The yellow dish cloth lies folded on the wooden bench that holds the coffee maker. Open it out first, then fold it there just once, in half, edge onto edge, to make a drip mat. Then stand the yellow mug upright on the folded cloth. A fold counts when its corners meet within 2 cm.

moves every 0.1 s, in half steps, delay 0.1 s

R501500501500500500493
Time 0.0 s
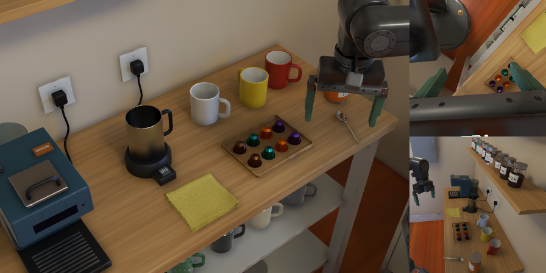C543 R565662434500600500401500514110e654584418

R493508502500496500500
R479520505500488500477
R456540508500478500500
R435558513500468500472
R420572514500462500500
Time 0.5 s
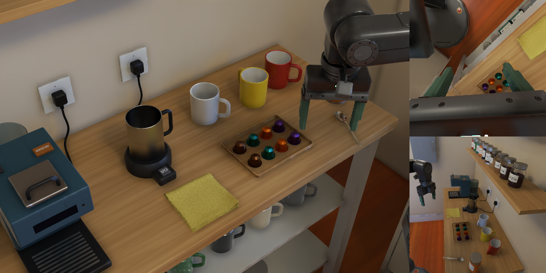C543 R556670435500600500400500499069e642585418

R413578516499458501483
R413580516499456501500
R415582516501456501488
R420586514501460501500
R422590514500464503492
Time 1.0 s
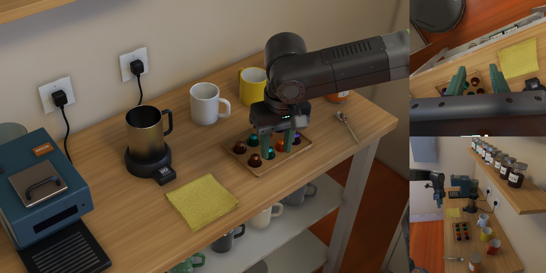C543 R534690439501600500407501464040e618589419

R430590513499470501500
R439586511499476501500
R453570508501482501500
R469550506501488501500
R483528503
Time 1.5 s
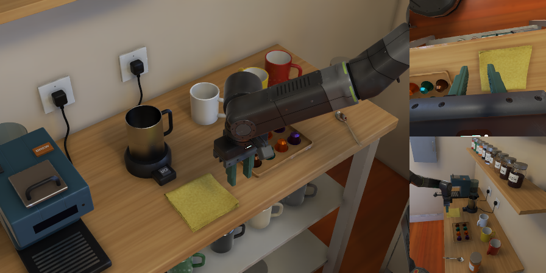C543 R517713441501600500418501443032e591602421

R494510503499498501497
hold
hold
R503498500
hold
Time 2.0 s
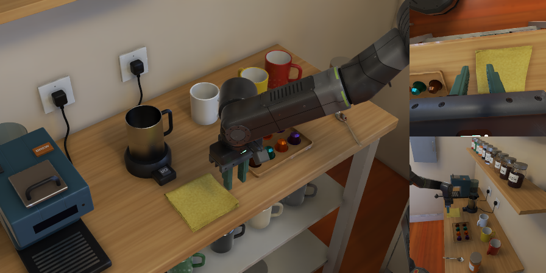C543 R516714442500600500419500442029e590603421

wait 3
R503498500
R504498501
hold
hold
R501500501
R500512500
R500530500
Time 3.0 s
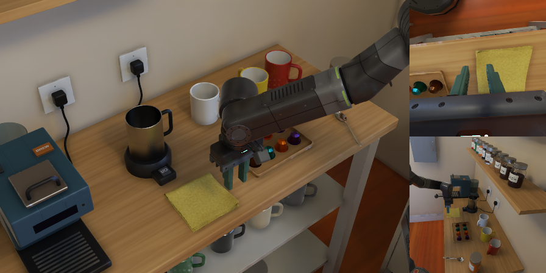C543 R517714442500600500419500442029e590603421

R499548501
R497556500501502501500
R499554501
R500544500
R501530501
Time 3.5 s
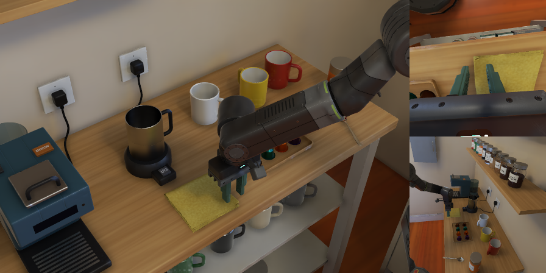C543 R516726442500600500418500443029e584608422

R503518500
hold
hold
R501498501
R503492500500500500471
